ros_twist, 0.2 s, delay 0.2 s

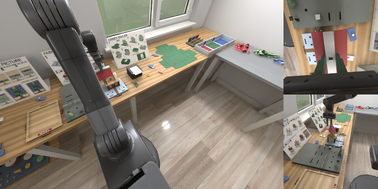R 596 -118 205, 0 0 -100, 100 0 0, 24. Base. Camera -106 -41 706, 51 -33 -80, -54 -84 0

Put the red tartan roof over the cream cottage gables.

twist: {linear: {x: -0.029, y: -0.040, z: -0.116}, angular: {x: 0.00, y: 0.00, z: 0.00}}
gripper: {position: 0.016}
cmd_vel: {linear: {x: 0.000, y: 0.000}, angular: {z: 0.00}}
